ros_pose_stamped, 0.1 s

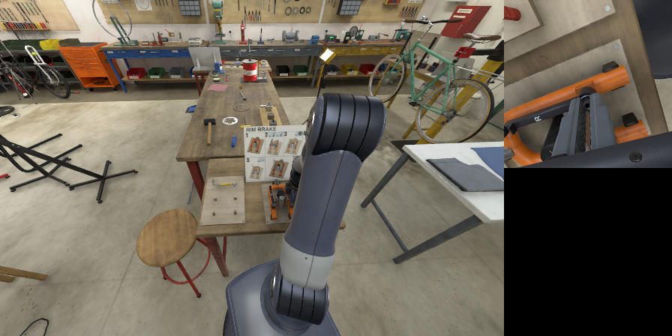R 366 -179 83, 0 0 -100, -94 35 0, 8. Camera 18 127 726, 67 -22 -71, -31 -95 0
pose: {position: {x: 0.3657, y: -0.1785, z: 0.0828}, orientation: {x: 0.569, y: -0.822, z: -0.001, w: 0.000}}
gripper: {position: 0.0083}

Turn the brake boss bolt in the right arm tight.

pose: {position: {x: 0.3652, y: -0.1784, z: 0.0825}, orientation: {x: 0.355, y: -0.935, z: -0.001, w: 0.000}}
gripper: {position: 0.0003}
